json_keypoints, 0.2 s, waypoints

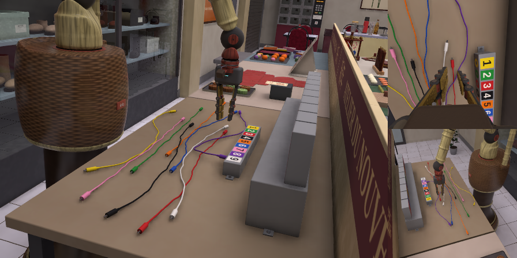R 552 153 81, 1 -1 -100, 100 -10 1, 26. Base. Camera 839 -1136 486, -28 90 -34, 94 32 7
{"arm": {"points": [551.2, 154.1, 201.2, 529.0, 155.4, 81.0, 575.0, 150.8, 81.4]}, "base": [0.0, 0.0, 0.000]}

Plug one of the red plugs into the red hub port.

{"arm": {"points": [550.5, 162.3, 178.2, 528.4, 163.2, 58.0, 574.6, 161.0, 58.4]}, "base": [0.1, 0.0, 0.000]}
